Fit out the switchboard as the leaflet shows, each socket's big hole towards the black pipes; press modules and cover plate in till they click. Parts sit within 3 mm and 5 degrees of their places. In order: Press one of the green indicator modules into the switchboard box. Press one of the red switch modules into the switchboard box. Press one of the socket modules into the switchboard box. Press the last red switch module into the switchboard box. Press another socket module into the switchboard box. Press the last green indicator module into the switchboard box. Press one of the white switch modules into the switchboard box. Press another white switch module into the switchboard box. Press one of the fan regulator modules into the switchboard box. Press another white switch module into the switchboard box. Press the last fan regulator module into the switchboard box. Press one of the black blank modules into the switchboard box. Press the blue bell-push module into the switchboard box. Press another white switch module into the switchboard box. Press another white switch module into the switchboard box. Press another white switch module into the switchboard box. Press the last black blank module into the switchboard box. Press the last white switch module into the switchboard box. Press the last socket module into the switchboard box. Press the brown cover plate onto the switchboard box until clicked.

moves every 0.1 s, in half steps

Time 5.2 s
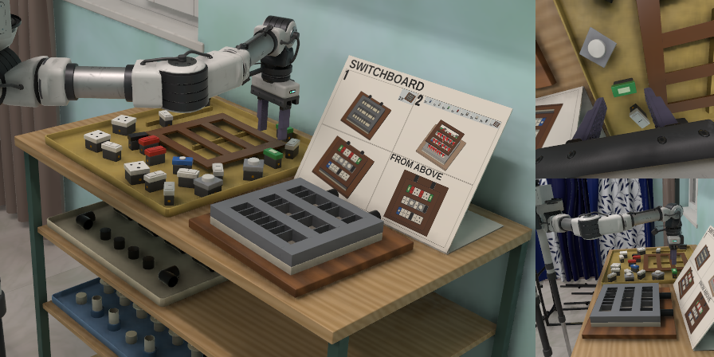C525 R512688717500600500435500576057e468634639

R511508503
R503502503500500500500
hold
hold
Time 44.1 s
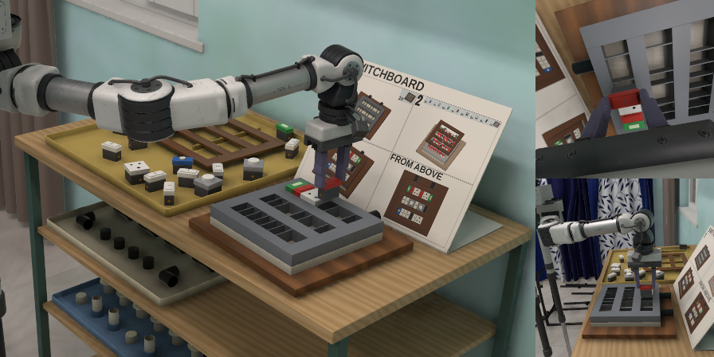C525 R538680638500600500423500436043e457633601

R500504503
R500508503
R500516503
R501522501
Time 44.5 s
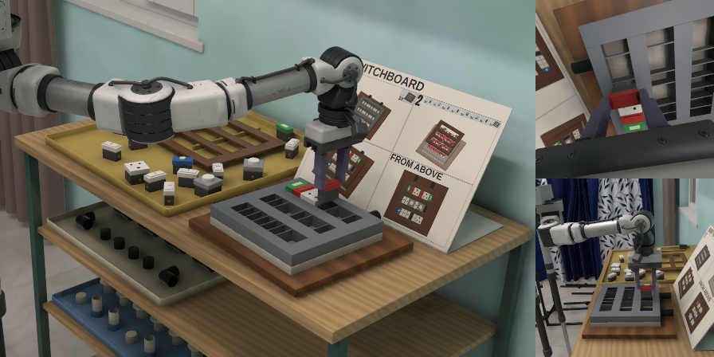C525 R538681638500600500423500436043e457634601

R500528500
R500532500
R500534500
R500534500
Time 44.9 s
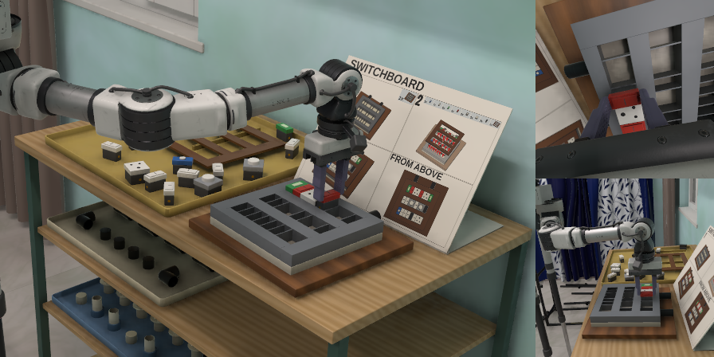C525 R538687638500600500423500436043e457637601

R501538501
R501538501
R501534501
hold
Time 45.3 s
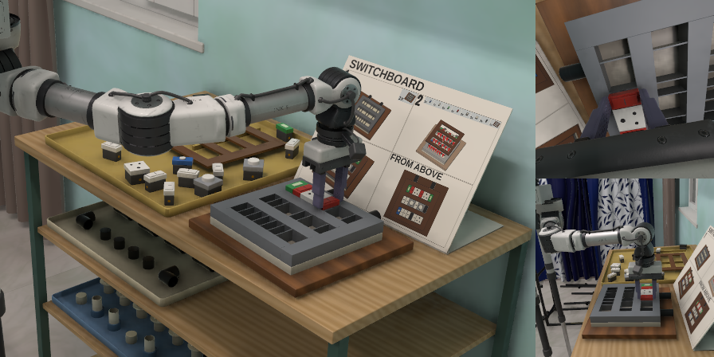C525 R538690638500600500423500436043e457640601

R501514501
R501504501e497496497
R501502501e497492497
hold
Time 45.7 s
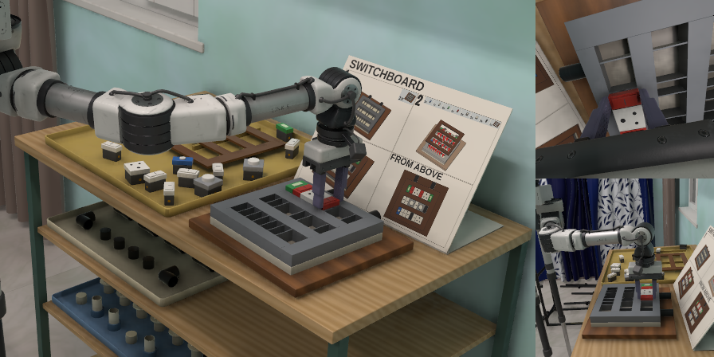C525 R538690638500600500423500436043e457639601

hold
hold
R501502501500500500514
hold
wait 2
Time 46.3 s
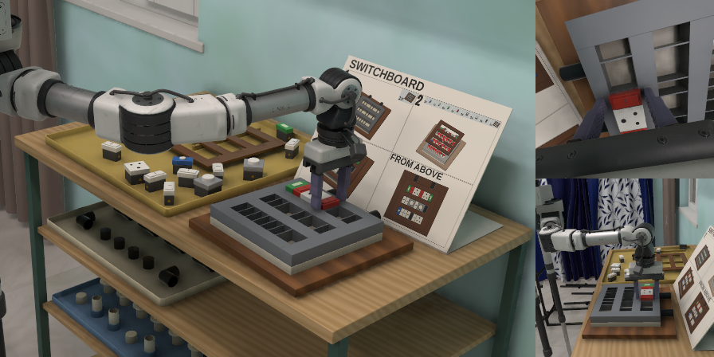C525 R539691638500600500423500436057e457639601

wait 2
R500494500
R500486500
R496474501
R488464505500502500500
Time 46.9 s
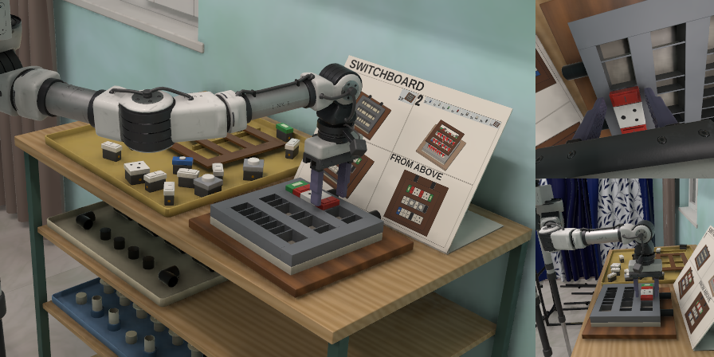C525 R538688638500600500423500436057e457637601

R475464512500510500500
R457474521500520500500
R441484530500528500500e480498464
R430490536499534501500e476498465
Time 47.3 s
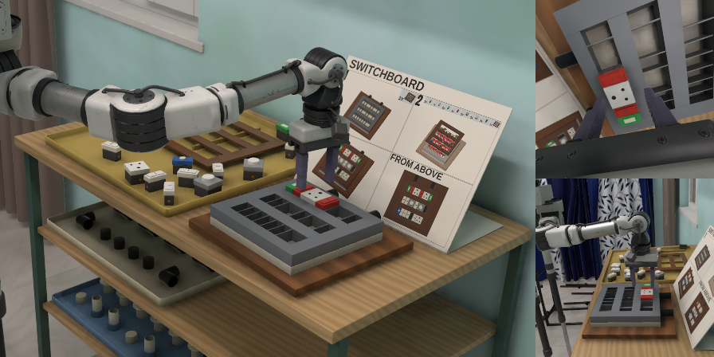C525 R530682642500600500415501447057e454636595

R425494539499538501500e479500468
R422498539499538501500e480504469
R422498539500538500500
R422500539501538501500
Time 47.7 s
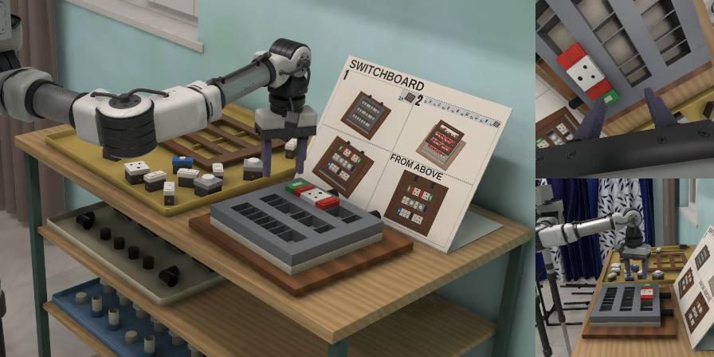C525 R514681651501600500404501471057e449636589

R423500540501538501500
R423500540500538503500e491500487
R422500542500538503500
R423500540501538501500
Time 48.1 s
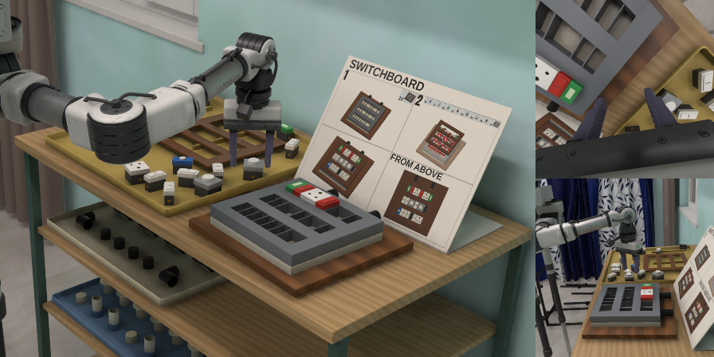C525 R497682659500600500400500499057e447637586

R423498540500538500500
R423500540500538500500
R422500542501538501500e501496501
R423500540501538501500
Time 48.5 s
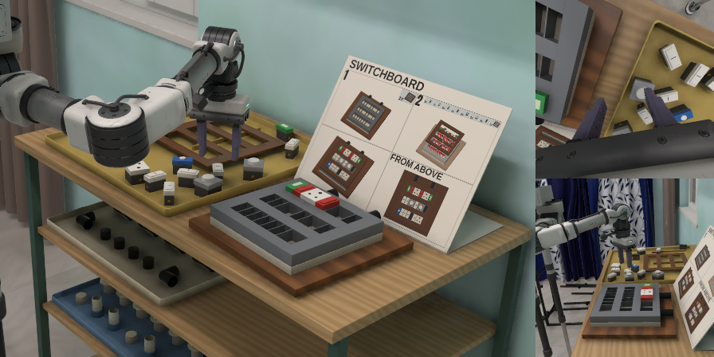C525 R481681668501600500403501526057e446638585

R422500539500538503500
R423502540500538503500
R423500540501538501500e513492518
R423500540500538500500
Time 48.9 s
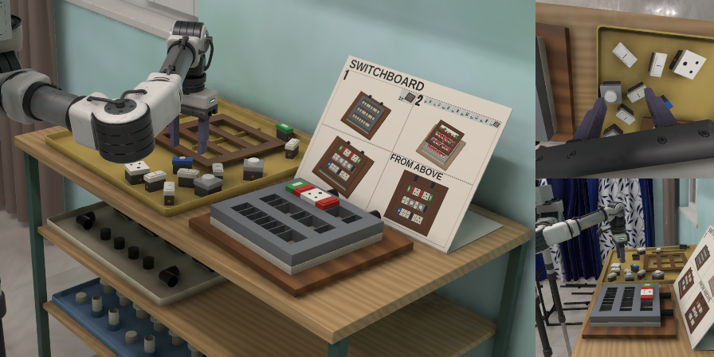C525 R465682676500600500414500551057e449637588

R422502539500538500500
R423504540501538501500
R425510539501538501500
R429520538501538501500e524492538
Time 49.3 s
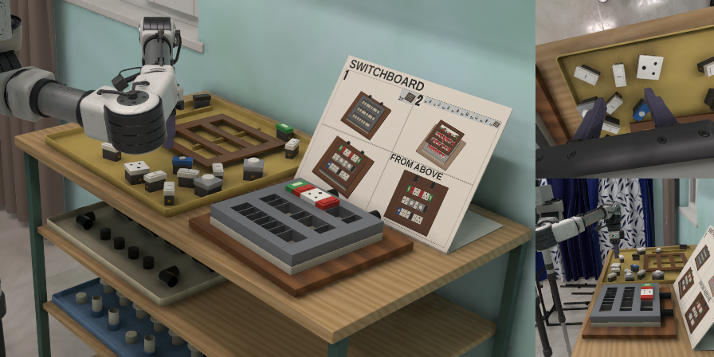C525 R449683684501600500432500573057e453636595

R440530533500534500500e524498538
R458538522500528500500e517510528
R477538513500522503500e511516515
R493530504501516501500
